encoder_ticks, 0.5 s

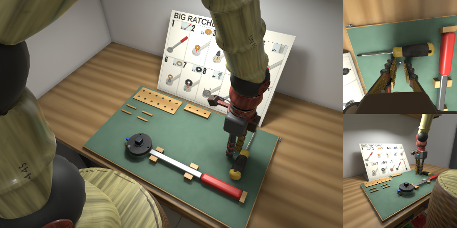R joints 25 9 42 104 0 25 71, 438 -188 34, 0 0 -100, -99 11 0, 20. Torso joints 258. Camera 18 -244 654, 56 35 -75, 47 -88 -6
2330,2146,2529,3232,2047,2331,2860,20,258

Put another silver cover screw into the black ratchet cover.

2331,2148,2529,3230,2047,2330,2858,10,258
